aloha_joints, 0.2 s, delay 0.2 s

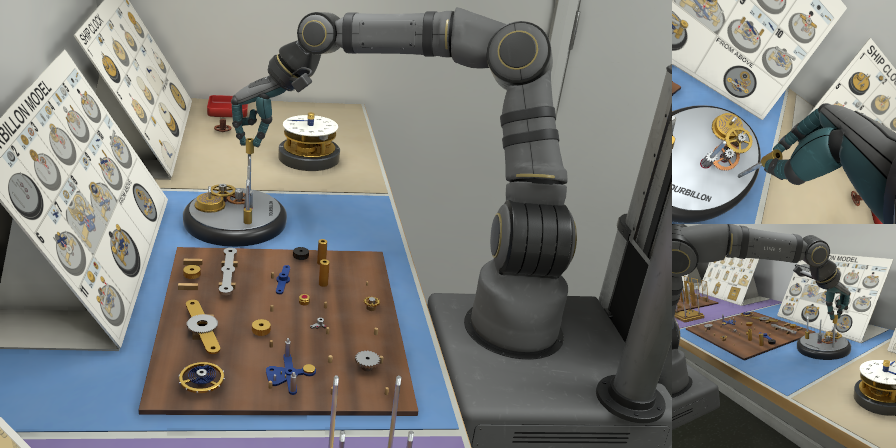R joints -84 -30 -108 89 -17 46 -12, 474 -273 980, 3 7 -100, 97 -24 2, 3, tips 13 27 104, 14 49 106, 6 37 55. Torso joints 435. Base. Camera 426 936 1477, -8 -88 -47, -100 6 6
[-1.474, -0.529, -1.881, 1.546, -0.300, 0.798, -0.206, 0.04, 0.013, 0.027, 0.104, 0.014, 0.049, 0.106, 0.006, 0.037, 0.055, 0.435, 0.000, 0.000, 0.000]

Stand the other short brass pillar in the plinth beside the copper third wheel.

[-1.466, -0.531, -1.881, 1.572, -0.304, 0.770, -0.208, 0.00, 0.014, 0.036, 0.102, 0.015, 0.040, 0.103, 0.006, 0.037, 0.055, 0.435, 0.000, 0.000, 0.000]
